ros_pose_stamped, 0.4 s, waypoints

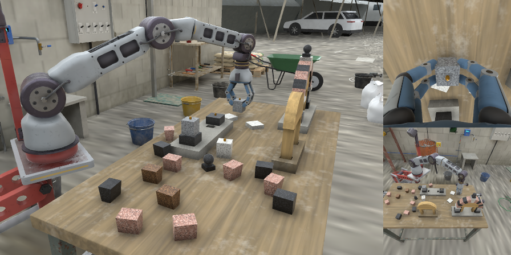R 1062 -83 62, 0 0 -100, 45 -89 0, 37, tips 18 -26 146, 18 27 146, -18 27 146, -18 -26 146. Base. Camera 174 -1028 423, 52 78 -35, 83 -56 0
pose: {position: {x: 1.0622, y: -0.0833, z: 0.0623}, orientation: {x: -0.973, y: -0.231, z: -0.001, w: 0.002}}
gripper: {position: 0.0371}
thumb: {thumb_x: 0.0184, thumb_y: -0.0256, thumb_z: 0.1457}
index: {index_x: 0.0184, index_y: 0.0275, index_z: 0.1460}
middle: {middle_x: -0.0184, middle_y: 0.0271, middle_z: 0.1458}
ring: {ring_x: -0.0184, ring_y: -0.0260, ring_z: 0.1457}
base: {forward: 0.0000, left: 0.0000, turn_left: 0.000}

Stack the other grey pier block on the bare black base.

pose: {position: {x: 0.9332, y: -0.1374, z: 0.1292}, orientation: {x: -0.968, y: -0.249, z: 0.001, w: 0.001}}
gripper: {position: 0.0224}
thumb: {thumb_x: 0.0184, thumb_y: 0.0044, thumb_z: 0.1326}
index: {index_x: 0.0184, index_y: -0.0168, index_z: 0.1236}
middle: {middle_x: -0.0184, middle_y: -0.0160, middle_z: 0.1234}
ring: {ring_x: -0.0184, ring_y: 0.0150, ring_z: 0.1247}
base: {forward: 0.0001, left: 0.0001, turn_left: 0.000}
